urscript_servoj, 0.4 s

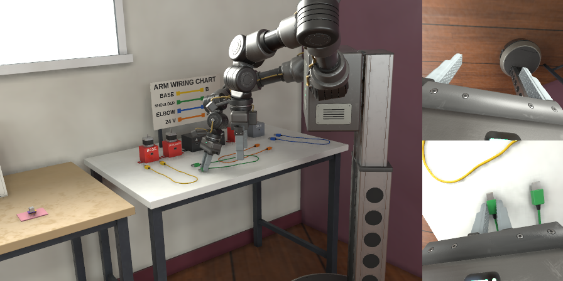R joints 76 19 -95 96 -65 -28 127, 549 -73 18, 29 18 -94, 55 -83 1, 16. L joints -8 121 9 133 -67 21 142, 332 467 260, 0 0 -100, 0 -100 0, 110. Torso joints 755. Base. Camera 205 1721 636, 16 -95 -26, -99 -16 -4
servoj([1.3206, 0.3321, -1.6609, 1.6678, -1.1381, -0.4802, 2.2087]) # right
rq_move(218) # right
servoj([-0.1478, 2.1162, 0.1502, 2.3246, -1.1684, 0.3696, 2.4838]) # left
rq_move(0) # left
set_torso([0.755])
set_base([0.000, 0.000, 0.0000])

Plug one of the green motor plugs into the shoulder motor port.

servoj([1.3923, 0.3350, -1.6410, 1.7243, -1.2078, -0.4320, 2.2889]) # right
rq_move(254) # right
servoj([-0.1467, 2.1177, 0.1510, 2.3238, -1.1688, 0.3723, 2.4836]) # left
set_base([0.000, 0.000, -0.0005])
